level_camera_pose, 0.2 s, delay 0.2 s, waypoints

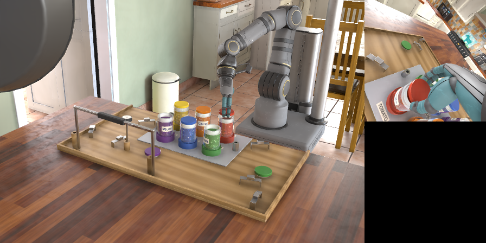R 164 578 1342, 0 100 1, -18 1 -98, 47, tips 13 9 104, 20 68 105, 5 69 105. Base. Camera 705, 1 42 91, 100 -2 0
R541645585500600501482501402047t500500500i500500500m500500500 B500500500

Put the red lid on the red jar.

R541645586500600501482501402032t501518497i499490499m500491498 B501500500
